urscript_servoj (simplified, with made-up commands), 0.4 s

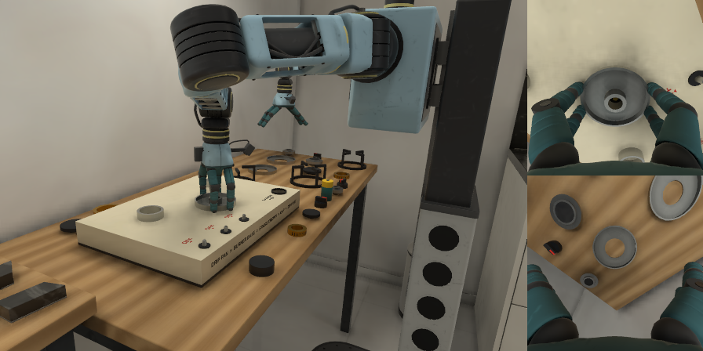R joints 88 66 -94 76 91 -84 -38, 512 -452 144, 0 0 -100, 67 74 0, 112, tips 19 -95 113, 19 90 116, -19 90 116, -19 -90 116. L joints 85 64 -107 124 75 -74 22, 375 225 70, 0 0 -100, -76 65 0, 81, tips 19 49 131, 19 -48 132, -19 -50 131, -19 49 132. Torso joints 716. Base. Camera -82 898 361, 43 -86 -28, -89 -45 3
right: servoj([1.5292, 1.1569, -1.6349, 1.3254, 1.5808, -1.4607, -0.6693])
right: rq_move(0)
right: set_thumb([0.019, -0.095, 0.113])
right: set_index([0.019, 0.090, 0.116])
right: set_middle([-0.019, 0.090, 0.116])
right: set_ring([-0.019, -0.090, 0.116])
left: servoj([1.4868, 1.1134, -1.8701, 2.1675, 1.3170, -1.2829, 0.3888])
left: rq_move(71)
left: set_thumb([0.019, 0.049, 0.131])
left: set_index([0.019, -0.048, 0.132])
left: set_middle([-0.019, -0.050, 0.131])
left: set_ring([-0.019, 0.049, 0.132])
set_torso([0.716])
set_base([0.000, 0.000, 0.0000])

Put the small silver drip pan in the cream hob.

right: servoj([1.4396, 1.1293, -1.6501, 1.2871, 1.5737, -1.3585, -0.6781])
right: set_thumb([0.019, -0.074, 0.126])
right: set_index([0.019, 0.077, 0.124])
right: set_middle([-0.019, 0.077, 0.124])
right: set_ring([-0.019, -0.077, 0.124])
left: servoj([1.4878, 1.1123, -1.8693, 2.1674, 1.3193, -1.2853, 0.3889])
left: rq_move(53)
left: set_thumb([0.019, 0.053, 0.131])
left: set_index([0.019, -0.053, 0.132])
left: set_middle([-0.019, -0.054, 0.131])
left: set_ring([-0.019, 0.054, 0.132])
set_base([0.000, 0.000, -0.0002])
